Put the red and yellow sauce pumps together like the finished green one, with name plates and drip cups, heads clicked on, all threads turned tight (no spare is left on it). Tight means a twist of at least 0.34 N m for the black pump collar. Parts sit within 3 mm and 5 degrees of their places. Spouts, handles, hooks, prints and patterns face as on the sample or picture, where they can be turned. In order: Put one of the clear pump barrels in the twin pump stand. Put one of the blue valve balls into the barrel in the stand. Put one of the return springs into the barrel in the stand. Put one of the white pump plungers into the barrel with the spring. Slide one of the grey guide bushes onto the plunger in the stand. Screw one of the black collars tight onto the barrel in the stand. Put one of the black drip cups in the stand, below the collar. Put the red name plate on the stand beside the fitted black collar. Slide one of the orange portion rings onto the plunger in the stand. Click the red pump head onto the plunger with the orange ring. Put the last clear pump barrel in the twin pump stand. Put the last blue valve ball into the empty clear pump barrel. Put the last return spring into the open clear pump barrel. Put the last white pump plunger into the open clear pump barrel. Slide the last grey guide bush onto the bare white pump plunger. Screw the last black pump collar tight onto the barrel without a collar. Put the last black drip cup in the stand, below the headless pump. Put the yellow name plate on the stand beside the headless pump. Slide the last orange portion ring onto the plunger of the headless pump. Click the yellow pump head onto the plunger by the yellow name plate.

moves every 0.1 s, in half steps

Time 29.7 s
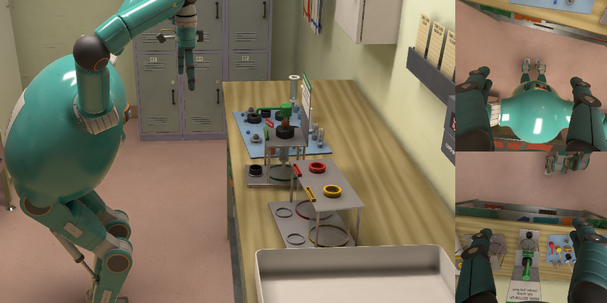C525 R472633651500600500481500598126t500425646i512574647m488574647e414604615 L459619751500600500520501402126t500575645i512426647m488426647e428597808

hold
R498494500e505502494 L498494500
R498482500e515500485 L496482500e492480499
R498466498500500498500e517488483 L496466498500500498500e488464497
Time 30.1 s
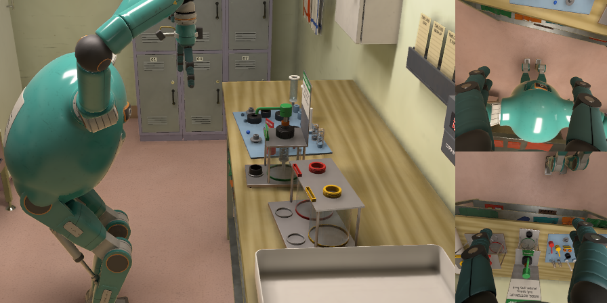C525 R472630651500600500481500598126t500425646i512574647m488574647e415604614 L459616751500600501520501402126t500575645i512426647m488426647e427595808

R496452498e511474487 L496452498e489456493
R496444498500500498500e506462496 L496444498500500498500e491454491
R498448500e498456498 L496448500e491454491
R498456500e494454499 L498456500e492456495
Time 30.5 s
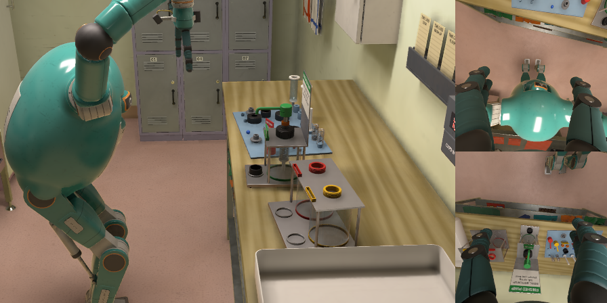C525 R471618651502600500481500598126t500425646i512574647m488574647e417596612 L458604751501600501520500402126t500575645i512426647m488426647e424585806

R498456500502500498500e490450501 L498456500e490456495
R498458500e486448501 L498458498502500498500e490456495
R498460500e484444505 L498460498e490456495
R500460500e485442507 L500460500500500500500e487458493
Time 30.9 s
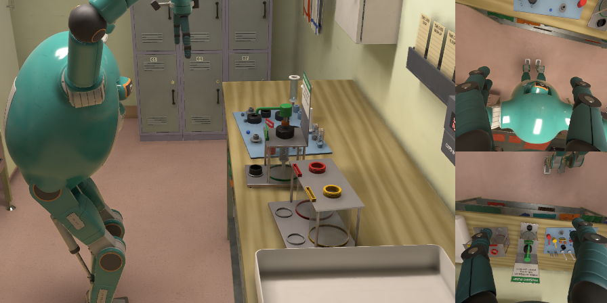C525 R471609651502600501481500598126t500425646i512574647m488574647e414585613 L457595751502600501520501402126t500575645i512426647m488426647e422575805

R502462500e485442511 L504462502e485460491
R506472501500500502500e487444513 L508472501498500502500e485464491
R510488503498500504500e493454515 L512490501498500504500e487474493
R510504501498500504500e503478508 L512504503
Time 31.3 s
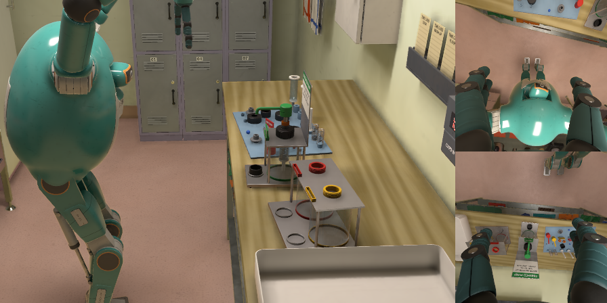C525 R472603651500600500481500598126t500425646i512574647m488574647e411573616 L459590751500600500520500402126t500575645i512426647m488426647e419567803

L510510503500500502500
R504502500
hold
hold
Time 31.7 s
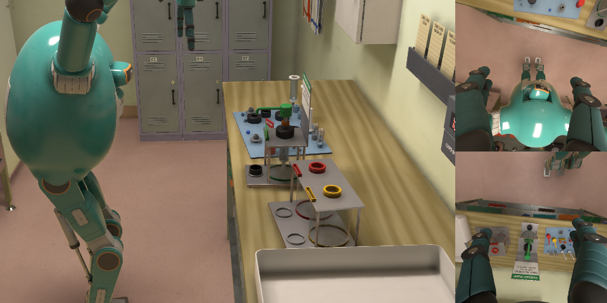C525 R473605651500600500481500598126t500425646i512574647m488574647e412572616 L460591751499600500520501402126t500575645i512426647m488426647e419568803

L493496515
L493500535
L493514557e468498551
L490532573e451494564
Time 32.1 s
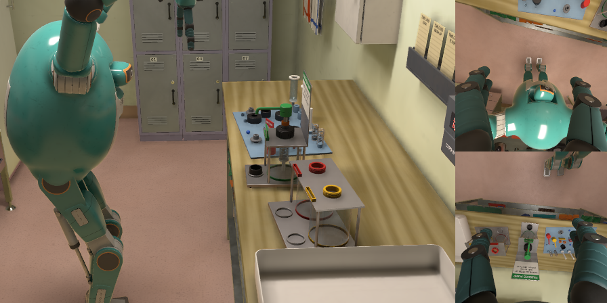C525 R473605651500600500481500598126t500425646i512574647m488574647e412572616 L459593758499600500520500402126t500575645i512426647m488426647e416568809

L488554579e456508574
L492576579e464526579
L500588576e472540579
R500500500 L504590576
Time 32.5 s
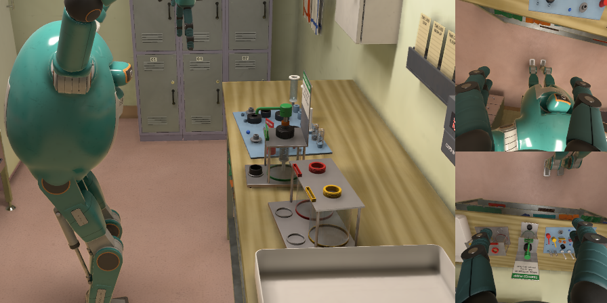C525 R472605651500600500481500598126t500425646i512574647m488574647e412573616 L457611777499600500520500402126t500575645i512426647m488426647e408573826

L505572588
L502550602
L501540610
L501540610e456536550
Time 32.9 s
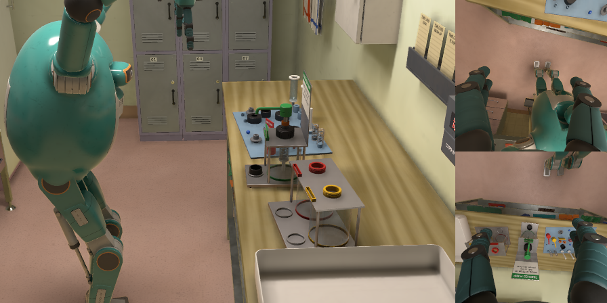C525 R472604651500600500481500598126t500425646i512574647m488574647e412573616 L458622799499600500520500402126t500575645i512426647m488426647e401583840

L501546606e455534544
L500552600e459536540
L499550588e465534533
L498540576e468522523
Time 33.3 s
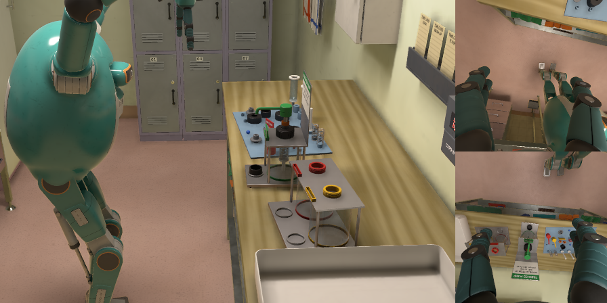C525 R472604651500600500481500598126t500425646i512574647m488574647e412573616 L457633820499600500520500402126t500575645i512426647m488426647e392591848

L499524558502500498500e475512514
L501512538e487510509
L501506518
L500502506
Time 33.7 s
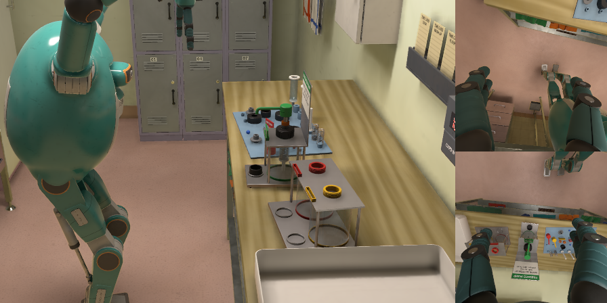C525 R472604651500600500481500598126t500425646i512574647m488574647e412573616 L457636827500600500520500402126t500575645i512426647m488426647e388593850

hold
hold
hold
B502497499
B505493498
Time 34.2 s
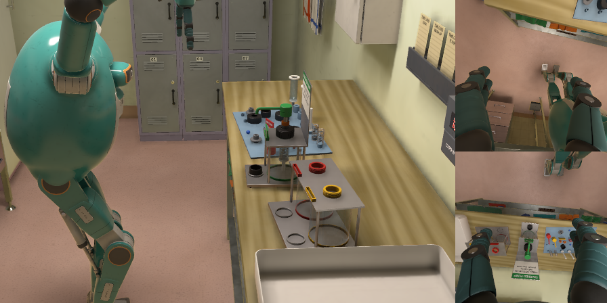C525 R472604651500600500481500598126t500425646i512574647m488574647e412573616 L458636827500600500520500402126t500575645i512426647m488426647e389593850

B508490498
B510487497
B512483496
B514480496
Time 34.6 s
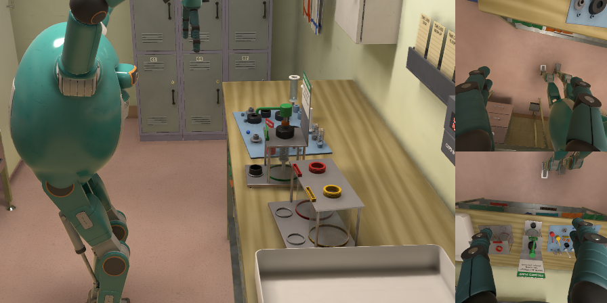C525 R478604644500600500482500598126t500425646i512574647m488574647e416573611 L465636821500600500519500402126t500575645i512426647m488426647e395593845

B516478495
B518475494
B520472494
B522470494
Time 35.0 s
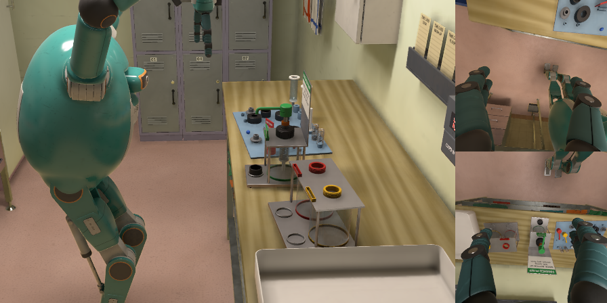C525 R487604633500600500484500599126t500425646i512574647m488574647e424573601 L477636809500600500517500401126t500575645i512426647m488426647e407593836

B523468493
B524466492
B525465492
B527463491
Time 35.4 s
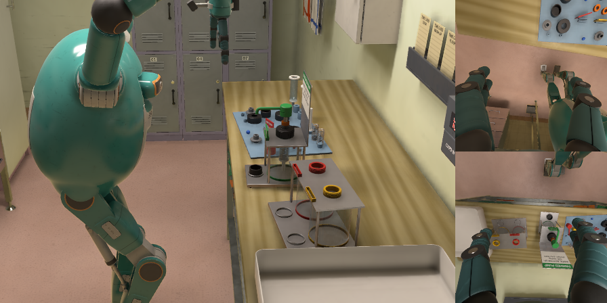C525 R498604617500600500486500599126t500425646i512574647m488574647e434573587 L492636794500600500515500401126t500575645i512426647m488426647e422593823

B528462491
B528462491
B528461491
B528460491
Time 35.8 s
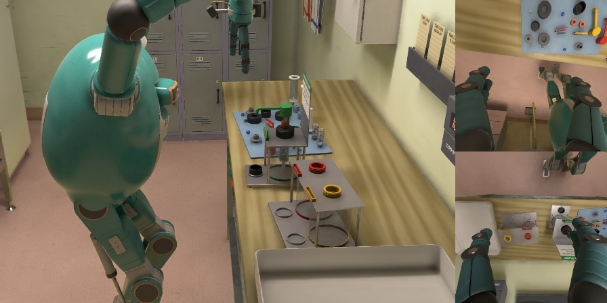C525 R509604602500600500489500599126t500425646i512574647m488574647e446573571 L508636779500600500512500401126t500575645i512426647m488426647e441593807

B528461491
B528462491
B527462492
B526463492
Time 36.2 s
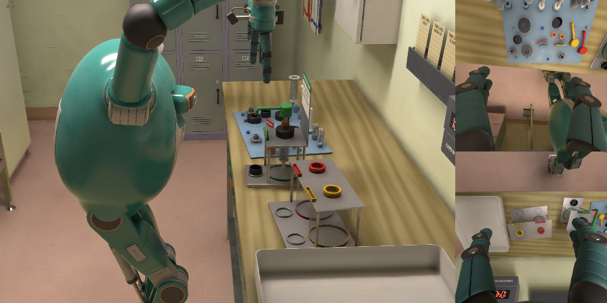C525 R522604582500600500492500600126t500425646i512574647m488574647e457573555 L526636758500600500509500400126t500575645i512426647m488426647e458593791

B526464492
B525466492
B523468493
B522470493
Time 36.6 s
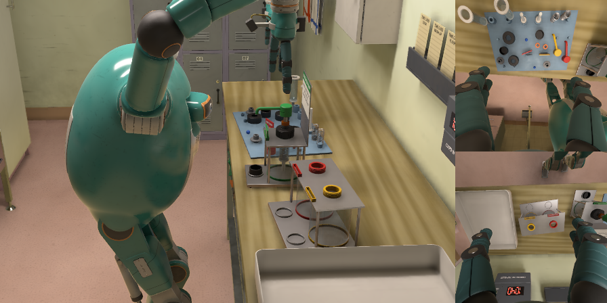C525 R532605566500600500494500600126t500425646i512574647m488574647e467573540 L540636742500600501507501400126t500575645i512426647m488426647e473593776

B520472493
B518475494
B516478495
B514480496
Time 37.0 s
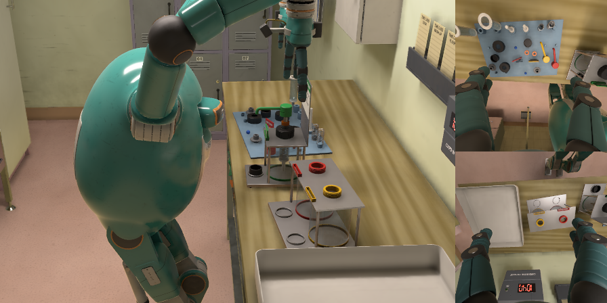C525 R539604554500600500496500600126t500425646i512574647m488574647e473573529 L550636730500600501505501400126t500575645i512426647m488426647e484593765

B512483496
B510487497
B508490498
B505493499
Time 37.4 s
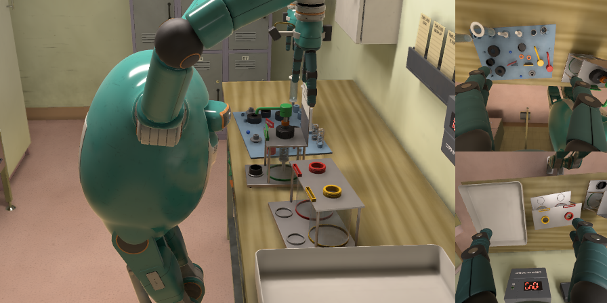C525 R543604548500600500497500600126t500425646i512574647m488574647e477573523 L555636724500600501505501400126t500575645i512426647m488426647e490593758

hold
hold
hold
hold
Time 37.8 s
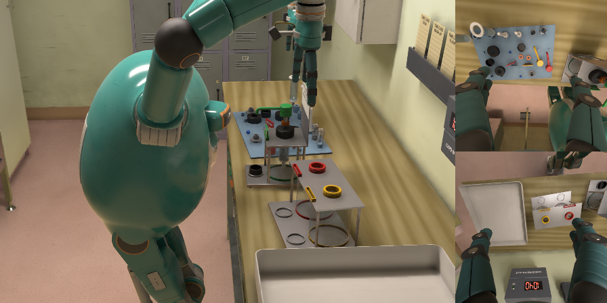C525 R542604548500600500497500600126t500425646i512574647m488574647e478573522 L555636724500600500505500400126t500575645i512426647m488426647e491593758

hold
hold
hold
hold
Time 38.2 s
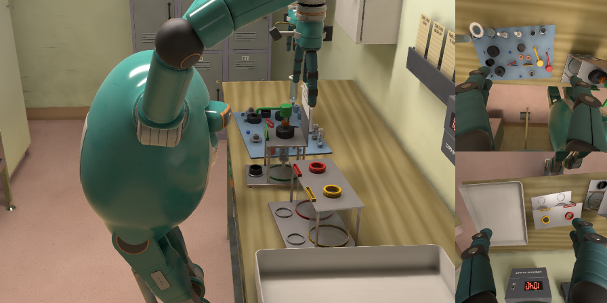C525 R543604548500600500497500600126t500425646i512574647m488574647e478573522 L555636724500600500505500400126t500575645i512426647m488426647e491593758

L501502518t500495500i500505500m500505500
L505506540t500488500i500512500m500512500
L509514565t500488500i500512500m500512500
L511524585t500490500i500511500m500511500
